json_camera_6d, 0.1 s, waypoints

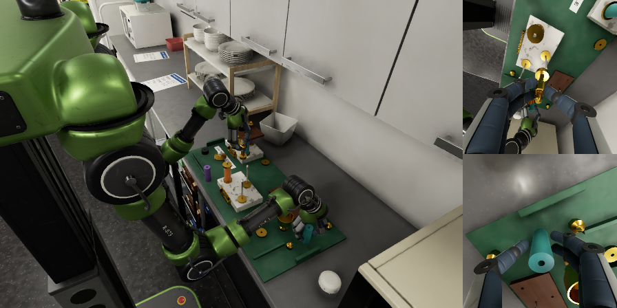R 263 275 953, 0 79 62, -98 11 -14, 34, tips 0 -26 146, 12 25 147, -12 25 147. L 41 -30 1027, 18 88 45, 69 -44 57, 7, tips 0 12 144, 12 -12 147, -12 -13 146. Base. Camera 1856, -1 -78 -62
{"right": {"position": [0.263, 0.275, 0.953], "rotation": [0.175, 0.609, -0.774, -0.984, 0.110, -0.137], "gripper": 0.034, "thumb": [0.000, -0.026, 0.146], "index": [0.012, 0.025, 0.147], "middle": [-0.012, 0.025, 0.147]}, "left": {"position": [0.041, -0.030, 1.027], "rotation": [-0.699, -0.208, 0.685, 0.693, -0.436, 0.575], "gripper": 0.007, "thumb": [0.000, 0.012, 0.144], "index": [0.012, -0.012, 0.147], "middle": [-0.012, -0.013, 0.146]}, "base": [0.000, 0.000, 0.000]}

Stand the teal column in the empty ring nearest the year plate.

{"right": {"position": [0.263, 0.274, 0.952], "rotation": [0.186, 0.611, -0.769, -0.983, 0.121, -0.141], "gripper": 0.034, "thumb": [0.000, -0.026, 0.146], "index": [0.012, 0.025, 0.147], "middle": [-0.012, 0.025, 0.147]}, "left": {"position": [0.011, 0.018, 1.036], "rotation": [-0.514, -0.304, 0.802, 0.850, -0.307, 0.429], "gripper": 0.000, "thumb": [0.000, -0.015, 0.128], "index": [0.012, 0.014, 0.134], "middle": [-0.012, 0.011, 0.134]}, "base": [0.000, 0.000, 0.000]}
